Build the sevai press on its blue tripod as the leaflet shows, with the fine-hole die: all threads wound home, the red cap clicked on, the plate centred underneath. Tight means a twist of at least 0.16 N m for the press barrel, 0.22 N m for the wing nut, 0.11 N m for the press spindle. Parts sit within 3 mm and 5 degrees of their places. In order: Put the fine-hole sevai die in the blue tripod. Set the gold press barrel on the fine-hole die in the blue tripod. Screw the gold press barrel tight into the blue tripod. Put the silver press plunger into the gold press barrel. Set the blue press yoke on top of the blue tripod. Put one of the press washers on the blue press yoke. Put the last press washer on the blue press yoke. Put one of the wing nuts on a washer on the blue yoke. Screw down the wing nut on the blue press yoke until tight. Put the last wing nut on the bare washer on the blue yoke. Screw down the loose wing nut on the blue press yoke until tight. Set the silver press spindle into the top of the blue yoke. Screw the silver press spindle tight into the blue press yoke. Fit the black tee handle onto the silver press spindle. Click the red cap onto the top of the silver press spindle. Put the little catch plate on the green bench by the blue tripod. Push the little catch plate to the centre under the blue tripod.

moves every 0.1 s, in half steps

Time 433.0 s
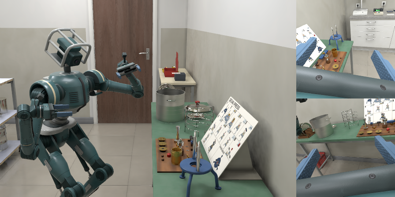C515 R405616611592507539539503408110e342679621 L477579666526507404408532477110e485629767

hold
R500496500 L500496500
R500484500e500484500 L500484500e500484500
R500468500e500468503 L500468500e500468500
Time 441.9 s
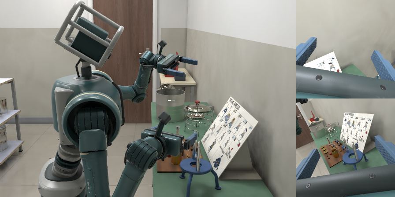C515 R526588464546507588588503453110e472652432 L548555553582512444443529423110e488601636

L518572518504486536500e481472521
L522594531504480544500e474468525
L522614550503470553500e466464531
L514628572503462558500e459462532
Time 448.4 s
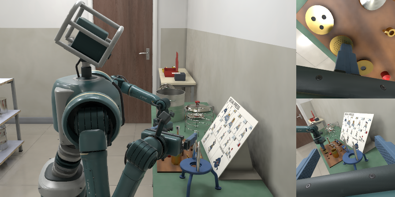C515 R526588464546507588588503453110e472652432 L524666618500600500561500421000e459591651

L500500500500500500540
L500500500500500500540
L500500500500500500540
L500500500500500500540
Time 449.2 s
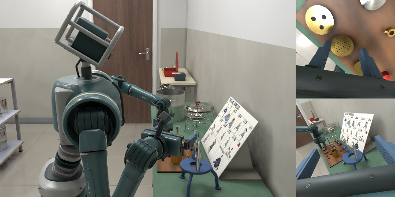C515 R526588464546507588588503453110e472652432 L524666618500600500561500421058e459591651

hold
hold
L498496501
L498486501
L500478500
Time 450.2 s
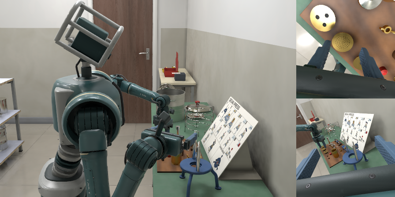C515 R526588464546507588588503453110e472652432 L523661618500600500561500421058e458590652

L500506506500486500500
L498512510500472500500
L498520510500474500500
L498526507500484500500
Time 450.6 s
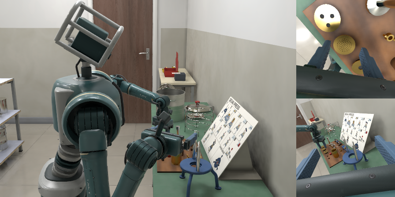C515 R526588464546507588588503453110e472652432 L523664619500600500572500430058e458590652

L500520503500492500500
hold
hold
L499500498501500502494
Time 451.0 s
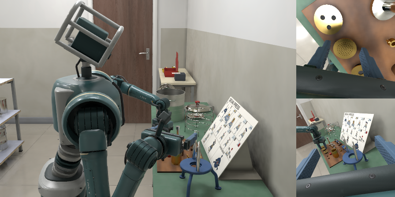C515 R526588464546507588588503453110e472652432 L523666620500600500574500433058e458591651

hold
L500500500
L500500500500500500494
hold
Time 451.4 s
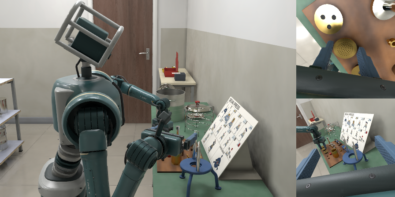C515 R526588464546507588588503453110e472652432 L523666620499600501574501433046e458591651

L500500500499500498494
hold
hold
hold
L500500500501500502494
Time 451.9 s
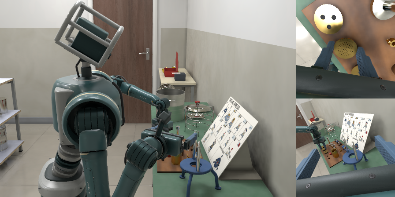C515 R526588464546507588588503453110e472652432 L523666620500600500574500433045e458591652

hold
hold
L500476497500502500500
L502452487499506498500
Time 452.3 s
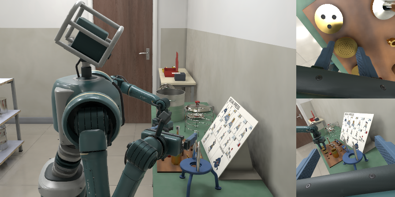C515 R526588464546507588588503453110e472652432 L523665620499600501574501433044e458591652

L513438457499520498500
L521438426498534501500
L529436404498544501500e571492481
L531436397500548500500
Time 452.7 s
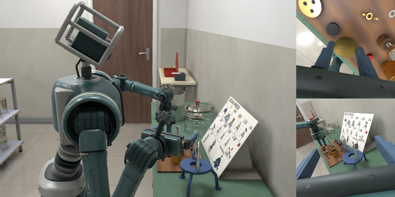C515 R526588464546507588588503453110e472652432 L527651606500600500558500418044e466589650

L528436394500550500500
L528436392500552500500
L530436393500552500500
L530436393498550501500
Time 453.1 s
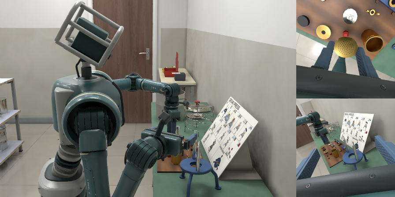C515 R526588464546507588588503453110e472652432 L533638584500600501523501403044e485587641

L530436393498548501500
L530436393499550498500
L528436394499550498500
L529436396499550498500e569458415
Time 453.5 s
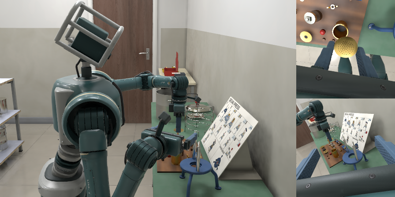C515 R526588464547507588588503453110e472652432 L539624561500600500487500401044e503582626

L530436393498550501500e561450411
L530436393500550500500e551440406
L530438393499550498500e543444400
L530448393499550498500
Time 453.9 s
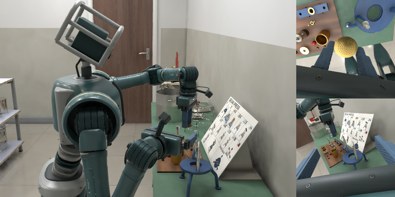C515 R526588464547507588588502453110e472652432 L545611539500600500452500412044e514570606

L529478396499550498500
L526510404499546498500
L520548431499532498500
L513574460499518498500
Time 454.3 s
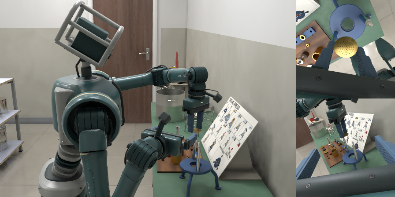C515 R526588464547507588588503453110e472652432 L550611519500600500427500432044e519569587

L507588484499508498500
L502588493499504498500
L500570497
L500548500
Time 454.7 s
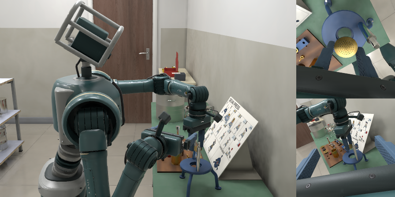C515 R526588464546507588588503453110e472652432 L551628517501600500424500435044e520578586

L501524502
hold
L500500500
hold
L498502501
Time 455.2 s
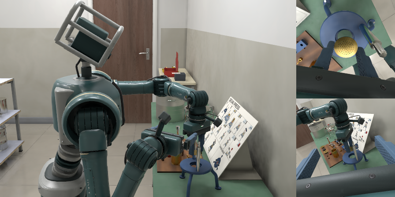C515 R526588464546507588588503453110e472652432 L551631517501600500424500435044e520580586

L500518503501500502500
L500534506
L500546503
L500546503
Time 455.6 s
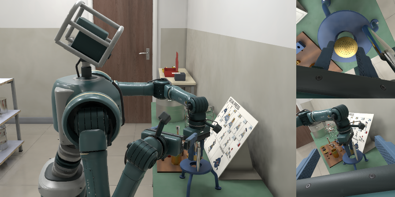C515 R526588464546507588588503453110e472652432 L551639518500600500424500435044e520583586

L500540500
L500532500
L500518500
hold
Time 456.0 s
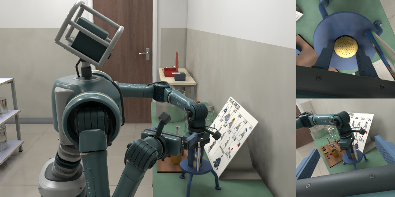C515 R526588464546507588588503453110e472652432 L551644518500600500424500435044e520586586

hold
L500500500500498500514
L500500500501498502507
hold
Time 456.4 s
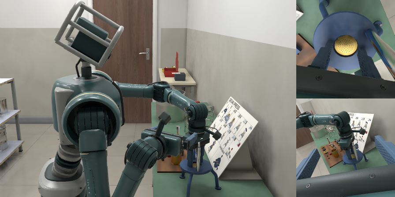C515 R526588464546507588588503453110e472652432 L551644518499600501425500434051e520586586

hold
hold
hold
L500476500
L500448500
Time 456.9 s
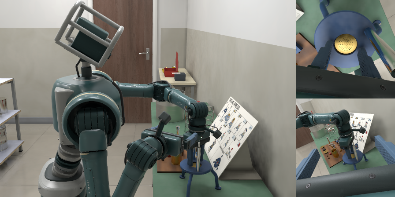C515 R526588464546507588588503453110e472652432 L551641518499600501424500435051e520586586

L500422500
L500406500
L500396503499500498500
L499396508497498497511
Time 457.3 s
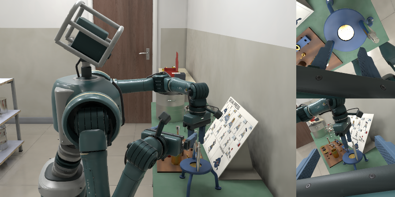C515 R526588464546507588588503453110e472652432 L551621518500600500424500434051e520576586

L496404529495488488500
L492416552490476477500
L486446583483462467500
L482480605477454464500
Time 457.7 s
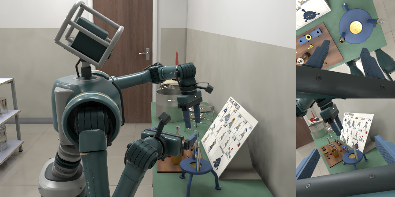C515 R526588464546507588588503453110e472652432 L549606531520598493440506420062e516568601

L476522613481452477500
L472554606487454498500
L471580596496458517500
L470594588501462528500
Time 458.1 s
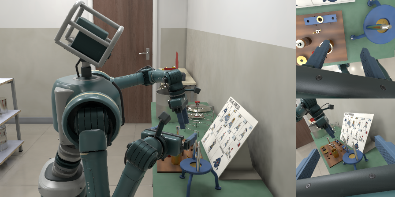C515 R526588464546507588588503453110e472652432 L543619553522597492469500405062e504575625

L470602581505466533500
L471602574507470533500
L479596555506478526500
L486588536504484517500
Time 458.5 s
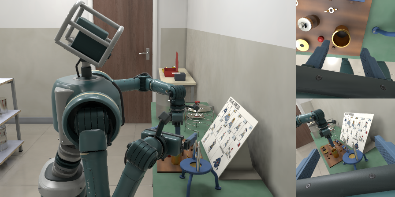C515 R526588464546507588588503453110e472652432 L538639567502600498489499401062e498585631

L492568518502492509500
L498546507
L501524502
hold
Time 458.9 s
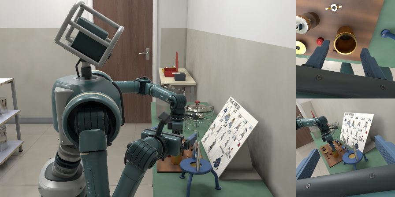C515 R526588464546507588588503453110e472652432 L538648568500600499491499400062e497590632

hold
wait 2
L499514498503500500500
L499530498
L500536500
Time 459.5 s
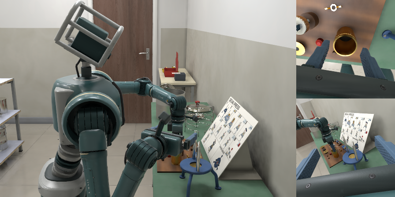C515 R526588464546507588588503453110e472652432 L537651568500600500491500400062e497591631

L500528500
L500516500
hold
hold
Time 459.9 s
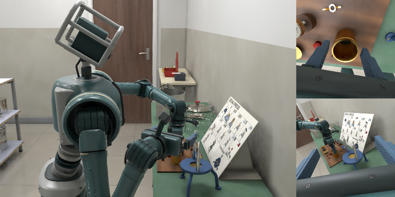C515 R526588464546507588588503453110e472652432 L538655568500600500491500400062e497593631

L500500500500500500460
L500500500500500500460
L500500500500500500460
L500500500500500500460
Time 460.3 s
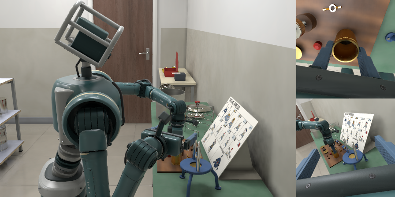C515 R526588464546507588588503453110e472652432 L538655568500600500491500400049e497593631

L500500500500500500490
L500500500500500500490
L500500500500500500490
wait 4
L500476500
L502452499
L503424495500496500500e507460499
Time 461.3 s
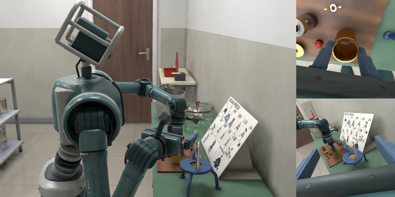C515 R526588464546507588588503453110e472652432 L538650568500600500491500400049e497591631

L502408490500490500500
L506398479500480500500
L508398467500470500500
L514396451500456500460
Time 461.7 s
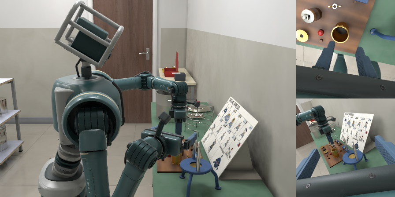C515 R526588464546507588588503453110e472652432 L539630564500600500505500400039e501581628

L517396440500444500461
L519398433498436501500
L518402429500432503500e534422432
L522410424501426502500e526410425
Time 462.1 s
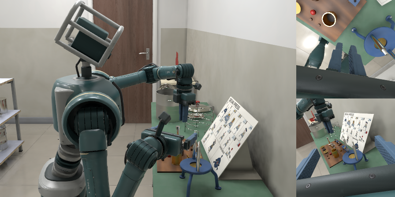C515 R526588464546507588588503453110e472652432 L543608550499600500548500412010e509568616

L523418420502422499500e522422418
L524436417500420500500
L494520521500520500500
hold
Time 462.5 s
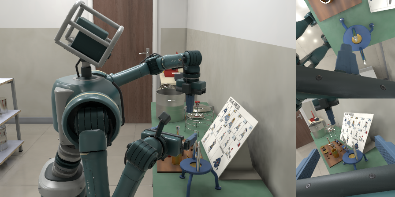C515 R526589463547506588588503453110e472652432 L545598539499600501573501432000e512559605

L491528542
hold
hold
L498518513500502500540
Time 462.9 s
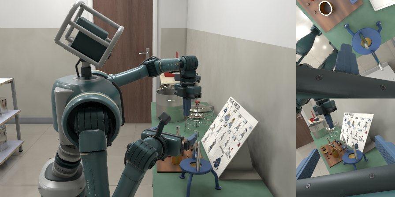C515 R526588464546507588588503453110e472652432 L544602544500600501564501423000e510561610

L494540524500502500540
L490562535500502500540
L487578543500504500540
L485590553498506501540
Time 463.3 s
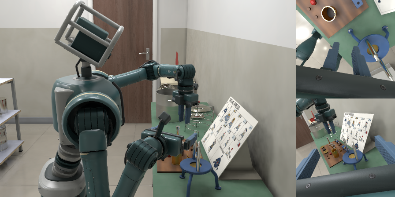C515 R526588464546507588588503453110e472652432 L542614551500600501563501422031e508568617

L484596556500506500500
L484600556500506500500
L483598554500506500500
L486588549500506500500
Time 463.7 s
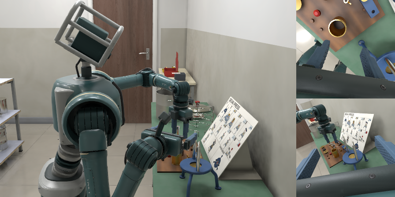C515 R526588464546507588588503453110e472652432 L539634563500600500559500419062e501579628

L490576538
L494558521
L497540508
L500520503
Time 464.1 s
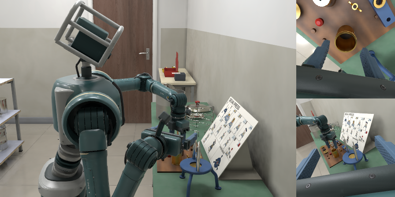C515 R526588464546507588588503453110e472652432 L538647568500600500558500418062e498585631

hold
L500500500
hold
L500502500
L500516500
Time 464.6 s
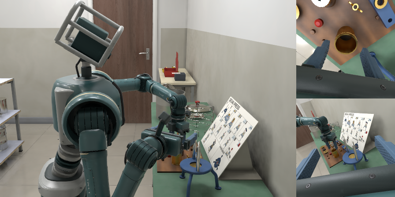C515 R526588464546507588588503453110e472652432 L538648568500600500558500418062e498585631

L502530499
L502532499
L501528502
L498516501
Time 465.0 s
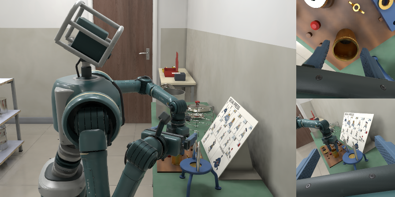C515 R526588464546507588588503453110e472652432 L538655568499600500558500418062e498588631

L500506500
hold
L500500500500502500460
L500500500500502500460e503492497
L500500500500500500460
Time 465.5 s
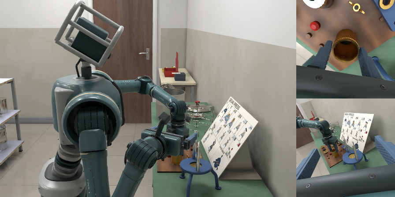C515 R526588464546507588588503453110e472652432 L538655568500600500557500418049e498588631

L500498500500500500460
L500498500500500500490
L500498500500500500490
L500498500500500500490
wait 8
L500472500
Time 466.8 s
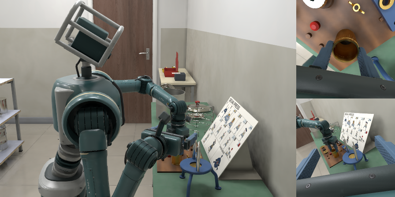C515 R526588464546507588588503453110e472652432 L538655568499600500557501418049e498588631

L502446499
L502420493500496500500
L502402487500492500500
L506390476500486500500
